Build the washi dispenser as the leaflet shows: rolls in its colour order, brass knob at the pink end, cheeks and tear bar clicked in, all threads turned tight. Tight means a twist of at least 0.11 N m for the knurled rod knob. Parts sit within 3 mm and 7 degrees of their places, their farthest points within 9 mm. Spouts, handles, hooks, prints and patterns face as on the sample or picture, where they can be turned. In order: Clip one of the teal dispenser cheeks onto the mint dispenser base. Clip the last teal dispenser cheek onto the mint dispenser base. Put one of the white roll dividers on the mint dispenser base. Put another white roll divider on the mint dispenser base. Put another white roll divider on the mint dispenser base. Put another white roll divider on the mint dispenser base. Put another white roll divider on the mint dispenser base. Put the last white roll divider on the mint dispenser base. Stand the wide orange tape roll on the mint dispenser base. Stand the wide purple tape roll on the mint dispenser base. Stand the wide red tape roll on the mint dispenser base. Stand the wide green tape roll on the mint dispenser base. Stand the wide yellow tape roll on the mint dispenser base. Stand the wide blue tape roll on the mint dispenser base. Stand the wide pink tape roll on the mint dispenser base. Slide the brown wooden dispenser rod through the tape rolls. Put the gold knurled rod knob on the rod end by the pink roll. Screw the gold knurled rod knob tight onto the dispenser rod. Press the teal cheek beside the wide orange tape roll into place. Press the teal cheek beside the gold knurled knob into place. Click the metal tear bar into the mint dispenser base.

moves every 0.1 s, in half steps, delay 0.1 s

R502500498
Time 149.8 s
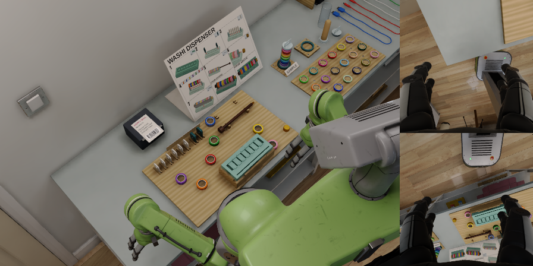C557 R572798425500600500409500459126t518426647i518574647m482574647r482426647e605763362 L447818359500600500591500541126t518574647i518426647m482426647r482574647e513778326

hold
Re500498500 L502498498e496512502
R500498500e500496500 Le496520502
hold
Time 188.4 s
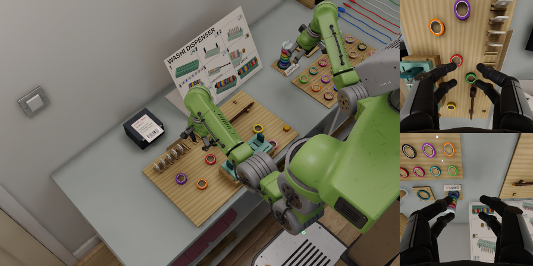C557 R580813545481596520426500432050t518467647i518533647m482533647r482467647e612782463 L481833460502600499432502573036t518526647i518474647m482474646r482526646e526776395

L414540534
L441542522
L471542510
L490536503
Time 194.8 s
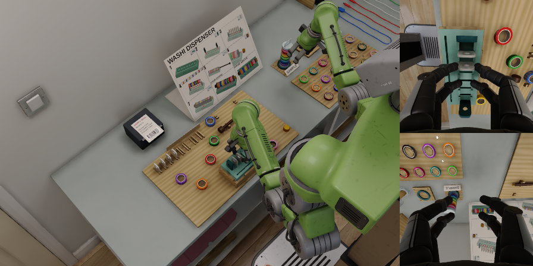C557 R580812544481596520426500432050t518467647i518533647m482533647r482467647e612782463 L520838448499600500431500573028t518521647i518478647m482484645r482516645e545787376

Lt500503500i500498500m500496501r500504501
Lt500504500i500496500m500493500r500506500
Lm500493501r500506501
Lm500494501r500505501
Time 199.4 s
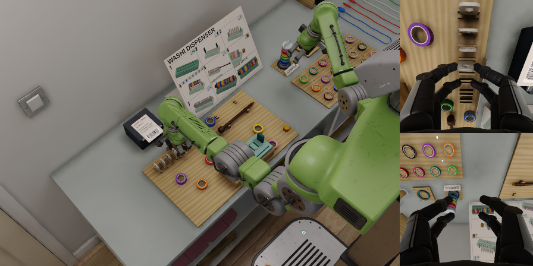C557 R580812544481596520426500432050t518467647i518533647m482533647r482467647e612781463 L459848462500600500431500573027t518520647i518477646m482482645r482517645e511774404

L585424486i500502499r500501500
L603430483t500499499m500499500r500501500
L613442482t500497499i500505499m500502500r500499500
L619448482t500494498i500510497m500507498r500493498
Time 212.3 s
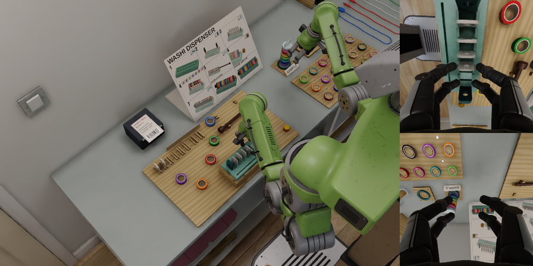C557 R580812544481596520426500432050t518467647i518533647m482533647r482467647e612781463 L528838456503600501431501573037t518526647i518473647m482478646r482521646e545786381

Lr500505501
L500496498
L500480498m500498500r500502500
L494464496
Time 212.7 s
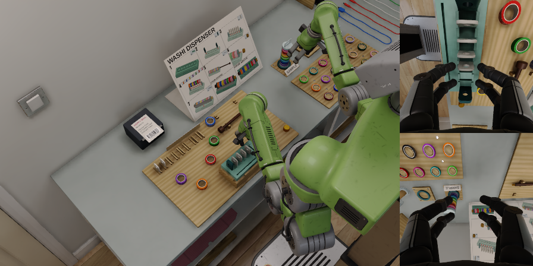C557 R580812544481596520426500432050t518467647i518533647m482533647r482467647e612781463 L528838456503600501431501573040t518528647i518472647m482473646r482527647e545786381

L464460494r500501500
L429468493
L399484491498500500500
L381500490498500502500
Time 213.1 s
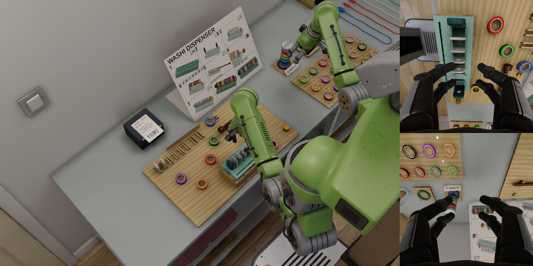C557 R580812544481596520426500432050t518467647i518533647m482533647r482467647e612781463 L519831456503600502431501573040t518528647i518472647m482472646r482528646e543782382

L373510491
L373514491
L375518488500500504500
L375520488
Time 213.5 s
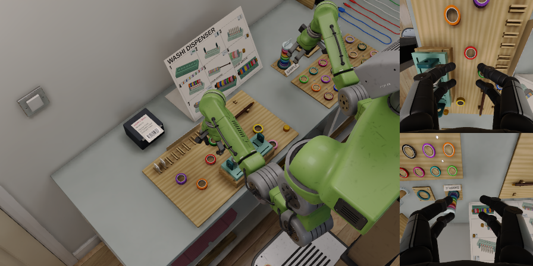C557 R580812544481596520426500432050t518467647i518533647m482533647r482467647e612781463 L493833454503600500431502573040t518528647i518472647m482472646r482528646e533780388

L377524488
L377526490
L379532490500500504500
L385534492
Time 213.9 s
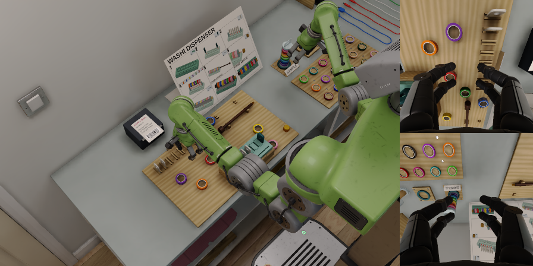C557 R580812544481596520426500432050t518467647i518533647m482533647r482467647e612781463 L467838453502600500431501573040t518528647i518472647m482472646r482528647e520778395

L403538492
L427538495
L462536497
L486532497
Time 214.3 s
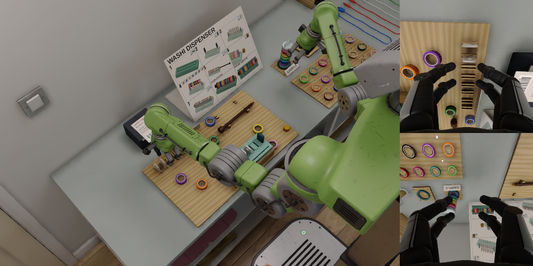C557 R580812544481596520426500432050t518467647i518533647m482533647r482467647e612781463 L448846452502600500431501573040t518528647i518472647m482472646r482528647e506773400

L500528498
L502520500
L502510500
hold
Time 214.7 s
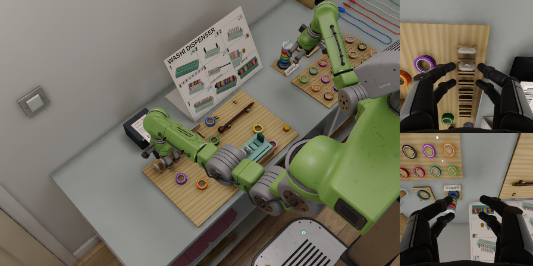C557 R580812544481596520426500432050t518467647i518533647m482533647r482467647e612781463 L448852451501600500431500573040t518528647i518472647m482472646r482528647e504774401

hold
hold
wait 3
L504498498
hold
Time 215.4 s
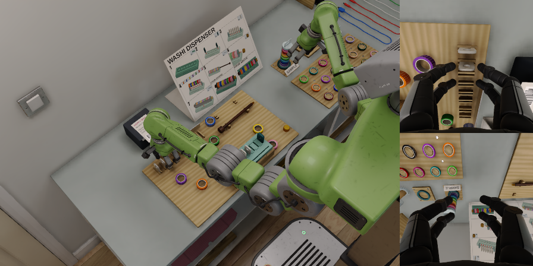C557 R580812544481596520426500432050t518467647i518533647m482533647r482467647e612781463 L448852452500600500431500573040t518528647i518472647m482472646r482528647e504775401

hold
hold
hold
L502500500
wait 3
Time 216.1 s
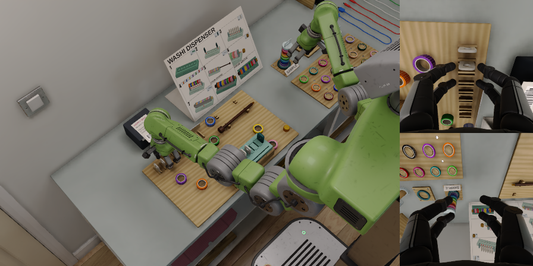C557 R580812544481596520426500432050t518467647i518533647m482533647r482467647e612781463 L448852452500600500431500573040t518528647i518472647m482472646r482528647e505775401

Lt500490499i500510499
hold
hold
Lt500495500i500506500
Lt500493500i500510499
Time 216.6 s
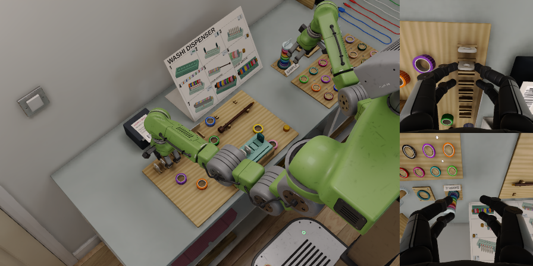C557 R580812544481596520426500432050t518467647i518533647m482533647r482467647e612781463 L448852452500600500431500573027t518521647i518478647m482472646r482528647e505775401

Lt500491499i500514498
Lt500489497i500517496
Lt500487495i500519493
Lt500486494i500519493
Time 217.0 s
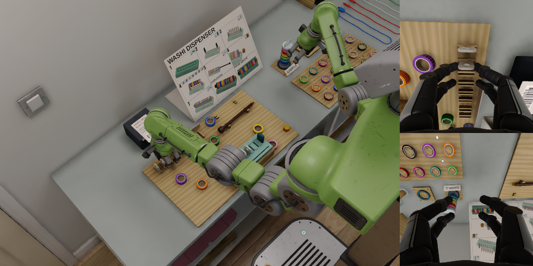C557 R580812544481596520426500432050t518467647i518533647m482533647r482467647e612781463 L448852452500600500431500573025t518520648i518479649m482472646r482528647e505775401

hold
hold
hold
L508480497
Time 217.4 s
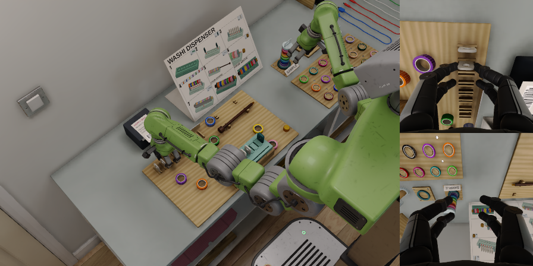C557 R580812544481596520426500432050t518467647i518533647m482533647r482467647e612781463 L448852452500600500431500573024t518519647i518479648m482472646r482528647e505775401

L518460499
L544440503
Re498502502 L577432507e553500484
L601432509
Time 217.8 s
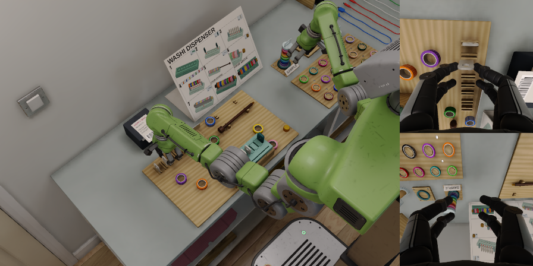C557 R579812544481596520426500432050t518467647i518533647m482533647r482467647e612781463 L452845452500600500431500573024t518519647i518479648m482472646r482528647e509775399

L615436510
L621442510
L621444512
L623450512
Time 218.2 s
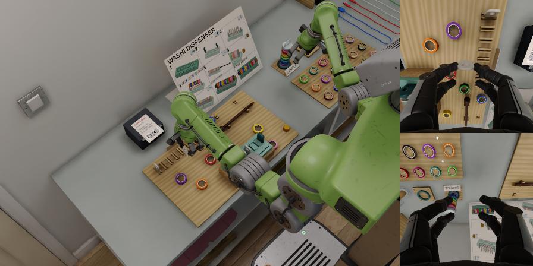C557 R580812544481596520426500432050t518467647i518533647m482533647r482467647e612782463 L474832454499600501431499573024t518519647i518479648m482472646r482528647e523776394

L625454512
L629458511
L629464511
L631474511
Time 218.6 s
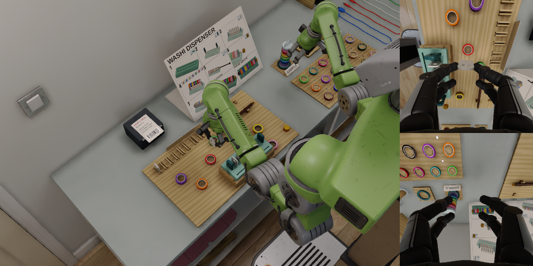C557 R580812544481596520426500432050t518467647i518533647m482533647r482467647e612782463 L500822457499600501431499573024t518519647i518479648m482472646r482528647e535776389

L629488511
L611518511e534512494
L589542508e526522492
Re500496502 L554550502
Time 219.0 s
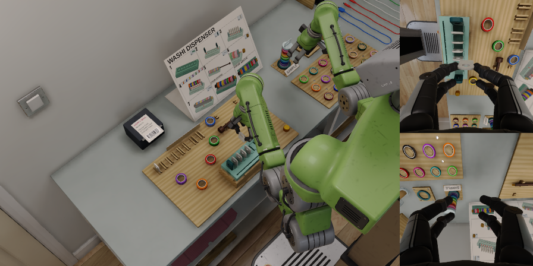C557 R580812544481596520426500432050t518467647i518533647m482533647r482467647e612782463 L525820459499600500431499573024t518519647i518479648m482472646r482528647e544777386

L526544500
L508536499
L502534496
L500528496
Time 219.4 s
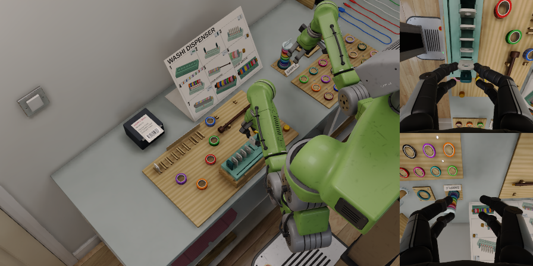C557 R580812544481596520426500432050t518467647i518533647m482533647r482467647e612781463 L533829460500600500431500573024t518519647i518479648m482472646r482528647e546781385

L500524498
L500514498
hold
hold
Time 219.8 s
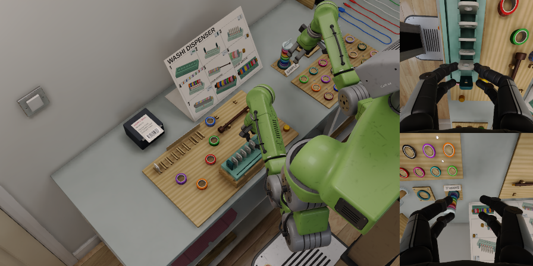C557 R580812544481596520426500432050t518467647i518533647m482533647r482467647e612781463 L533835460500600500431500573024t518519647i518479648m482472646r482528647e546784385

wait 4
L498498498
hold
hold
L500500496
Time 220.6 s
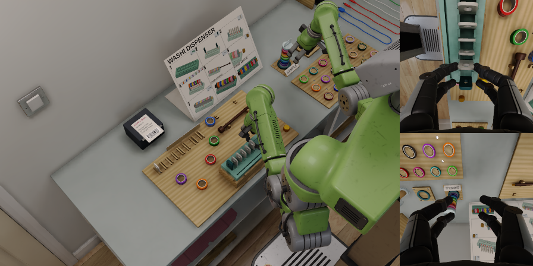C557 R580812544481596520426500432050t518467647i518533647m482533647r482467647e612781463 L532835460500600500431500573024t518519647i518479648m482472646r482528647e546784385

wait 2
L500500500498500498500
L502504502496500496500
L502508500
L500514498
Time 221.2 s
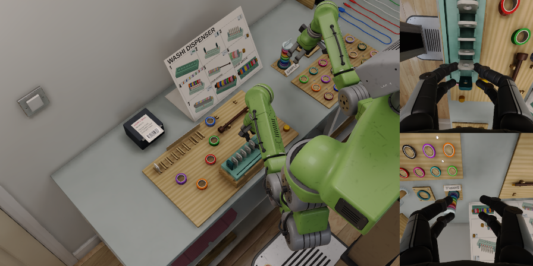C557 R580812544481596520426500432050t518467647i518533647m482533647r482467647e612781463 L533835460502600498431503573024t518519647i518479648m482472646r482528647e545783386

L500514498
L500510498500500500500
L502506496
hold
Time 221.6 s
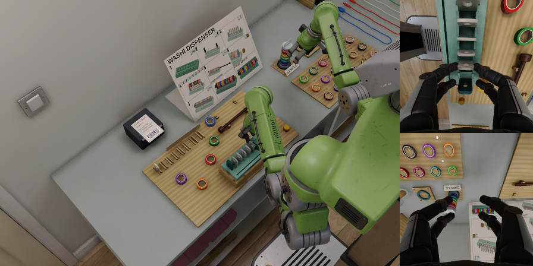C557 R580812544481596520426500432050t518467647i518533647m482533647r482467647e612781463 L533838461502600498431503573024t518519647i518479648m482472646r482528647e545784386

L500500498
hold
Lt500511500i500492500
Lt500521499i500486500
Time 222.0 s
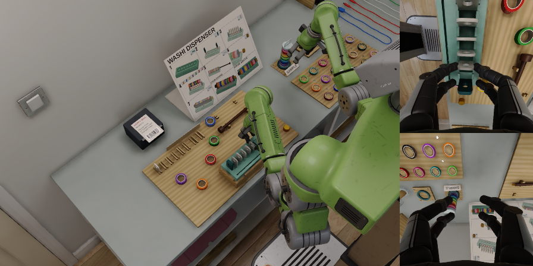C557 R580812544481596520426500432050t518467647i518533647m482533647r482467647e612781463 L533838461502600498431503573025t518519647i518478648m482472646r482528647e545785386

Lt500521498i500486500
Lt500509499i500493499
Lt500495500i500501499
Lt500491501i500504499
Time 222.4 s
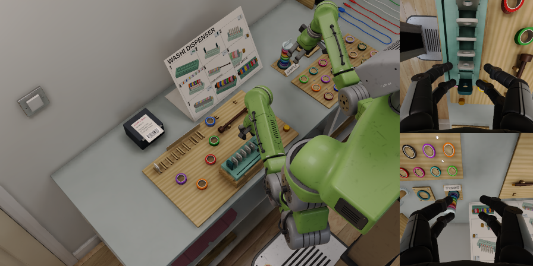C557 R580812544481596520426500432050t518467647i518533647m482533647r482467647e612781463 L533838461502600498431503573056t518539646i518466648m482472646r482528647e545785386

Lt500493501i500504499
hold
Lt500498500
hold
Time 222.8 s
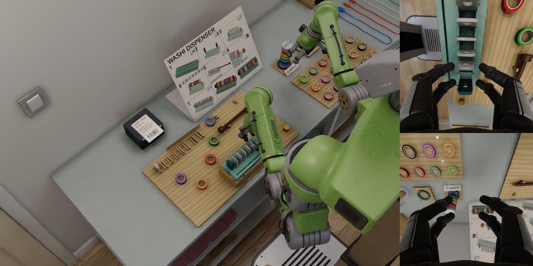C557 R580812544481596520426500432050t518467647i518533647m482533647r482467647e612781463 L533838461502600498431503573044t518530647i518470647m482472646r482528647e545785386

hold
hold
L500480496t500499500i500501500
L494464496t500497499i500504499m500504499r500496499
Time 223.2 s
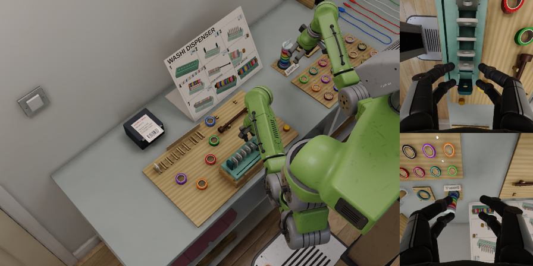C557 R580812544481596520426500432050t518467647i518533647m482533647r482467647e612781463 L533838460502600498431503573043t518529647i518470647m482472646r482528647e545785386

L467460492t500493498i500510498m500509498r500490498
L433468486t500499500i500501500m500499500r500501500
L402482481t500502501i500497501m500496501
L382494480
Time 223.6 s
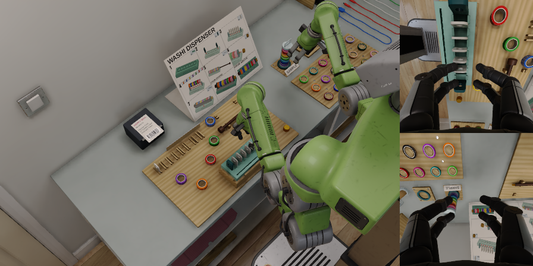C557 R580812544481596520426500432050t518467647i518533647m482533647r482467647e612781463 L524831459502600498431503573034t518526646i518475646m482475645r482524646e543781387

L378506478502500502500m500498501
L378512478
L378514476
L380516476
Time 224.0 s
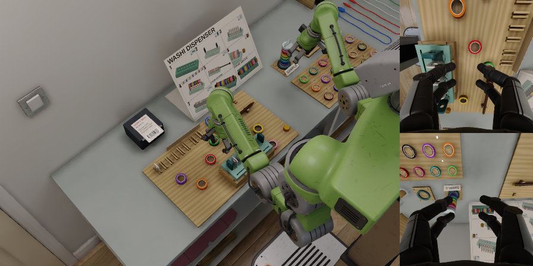C557 R580812544481596520426500432050t518467647i518533647m482533647r482467647e612781463 L498832455502600499431503573040t518528647i518472647m482472647r482528646e536780389

L380518478
L380520478502500504500
L378522478
L380526478
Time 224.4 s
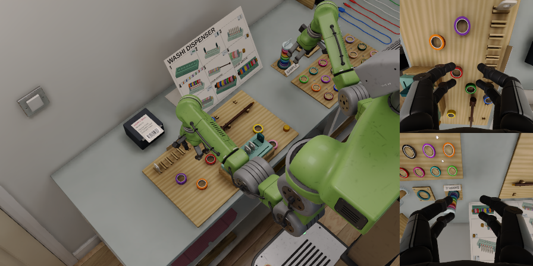C557 R580812544481596520426500432050t518467647i518533647m482533647r482467647e612781463 L473836451502600499431502573040t518528647i518472647m482472647r482528646e524778392

L382528480
L390532481502500504500
L409534484
L431536487
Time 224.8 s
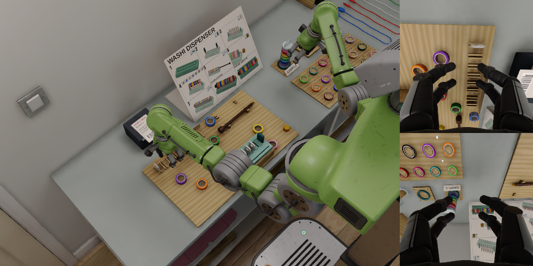C557 R580812544481596520426500432050t518467647i518533647m482533647r482467647e612781463 L450843448502600500431501573040t518528647i518472647m482472647r482528646e509775397

L461534493
L488530497
L502526500
L504520500
